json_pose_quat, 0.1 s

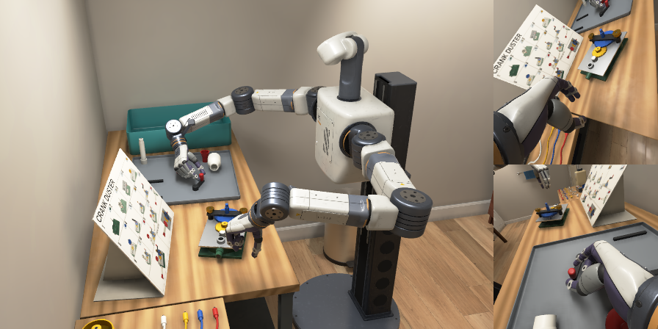R 550 -217 38, -61 36 -71, 50 87 0, 19, tips 15 23 124, 15 71 126, 6 44 71, -10 41 65, -22 39 59. L 489 411 132, 0 0 -100, -64 77 0, 40, tips 15 -20 124, 23 -75 125, 6 -75 125, -10 -41 65, -22 -39 59. Base. Camera 677 1453 926, -16 -88 -45, -98 20 -2
{"right": {"position": [0.550, -0.217, 0.038], "rotation": [0.371, -0.239, -0.892, -0.100], "gripper": 0.019, "thumb": [0.015, 0.023, 0.124], "index": [0.015, 0.071, 0.126], "middle": [0.006, 0.044, 0.071], "ring": [-0.010, 0.041, 0.065], "little": [-0.022, 0.039, 0.059]}, "left": {"position": [0.489, 0.411, 0.132], "rotation": [0.002, -0.339, 0.941, -0.002], "gripper": 0.040, "thumb": [0.015, -0.020, 0.124], "index": [0.023, -0.075, 0.125], "middle": [0.006, -0.075, 0.125], "ring": [-0.010, -0.041, 0.065], "little": [-0.022, -0.039, 0.059]}, "base": [0.000, 0.000, 0.000]}

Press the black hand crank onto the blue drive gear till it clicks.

{"right": {"position": [0.555, -0.220, 0.054], "gripper": 0.020, "middle": [0.006, 0.044, 0.073], "ring": [-0.010, 0.040, 0.066], "little": [-0.022, 0.040, 0.059]}, "left": {"thumb": [0.015, -0.019, 0.124], "little": [-0.021, -0.039, 0.059]}}
